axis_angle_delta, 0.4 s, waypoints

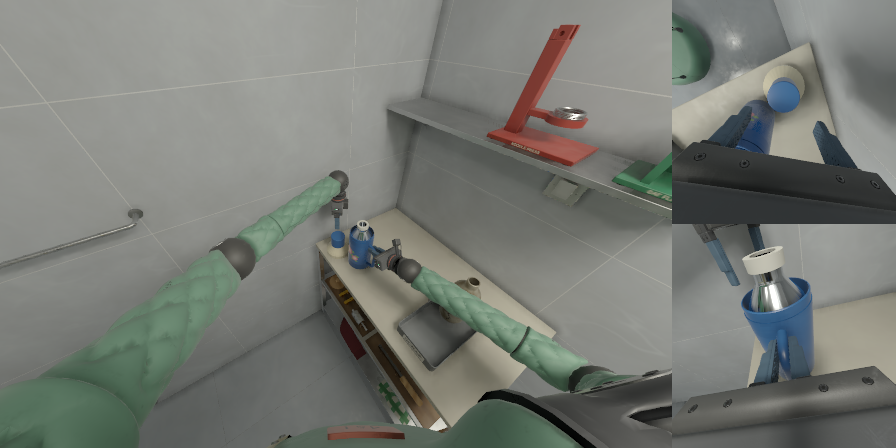R 744 -300 166, 87 35 -35, 37 -93 0, 15. L 910 -178 216, -1 -1 -100, 96 -27 0, 86. Base. Camera 147 -22 916, 72 -14 -68, -19 -98 0

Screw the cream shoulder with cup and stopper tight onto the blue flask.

right position: 0.0 0.0 0.0; rotation: -0.86 -0.29 -0.41 0.1; gripper: 0.0
left position: -0.1 0.0 -15.0; rotation: 0.02 -0.02 1.00 8.1
base: 0.0 0.0 0.0
